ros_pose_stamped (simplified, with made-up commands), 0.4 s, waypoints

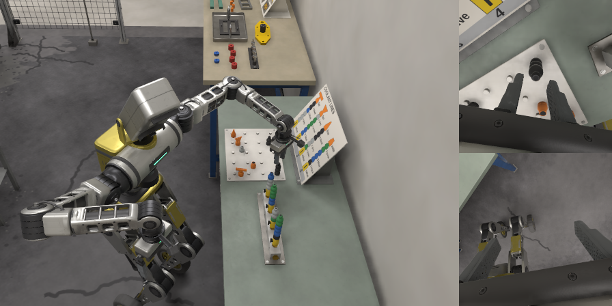R 335 -315 1094, 0 0 -100, 0 -100 0, 110. L 389 478 866, 0 1 -100, -19 -98 -1, 36. Base. Camera 829 -810 2193, -34 63 -70, 86 50 3
right_pose: {position: {x: 0.3345, y: -0.3149, z: 1.0937}, orientation: {x: -1.000, y: 0.000, z: 0.000, w: 0.000}}
right_gripper: {position: 0.1100}
left_pose: {position: {x: 0.3890, y: 0.4779, z: 0.8657}, orientation: {x: -0.995, y: 0.096, z: -0.001, w: 0.004}}
left_gripper: {position: 0.0357}
base: {forward: 0.0000, left: 0.0000, turn_left: 0.000}

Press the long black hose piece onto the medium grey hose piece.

right_pose: {position: {x: 0.3343, y: -0.3150, z: 1.0938}, orientation: {x: -1.000, y: 0.000, z: 0.000, w: 0.000}}
left_pose: {position: {x: 0.3897, y: 0.4779, z: 0.8488}, orientation: {x: -0.995, y: 0.096, z: -0.001, w: 0.004}}
base: {forward: -0.0002, left: 0.0000, turn_left: 0.000}
